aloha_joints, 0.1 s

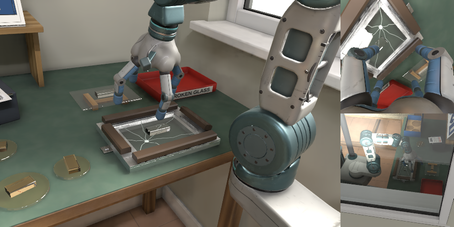R joints -3 -16 -12 121 0 57 13, 535 111 885, 23 8 -97, 97 10 24, 126, tips 0 -72 158, 73 0 158, 0 73 158, -72 0 158. Torso joints 423. Camera -89 386 1203, 77 -43 -47, -45 -89 8
[-0.044, -0.284, -0.211, 2.115, 0.006, 0.993, 0.218, 0.79, 0.000, -0.072, 0.158, 0.073, 0.000, 0.158, 0.000, 0.073, 0.158, -0.072, 0.000, 0.158, 0.423]

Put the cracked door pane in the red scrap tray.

[-0.048, -0.293, -0.259, 2.160, 0.008, 1.008, 0.229, 0.66, 0.000, -0.061, 0.158, 0.062, 0.000, 0.158, 0.000, 0.062, 0.158, -0.060, 0.000, 0.158, 0.423]
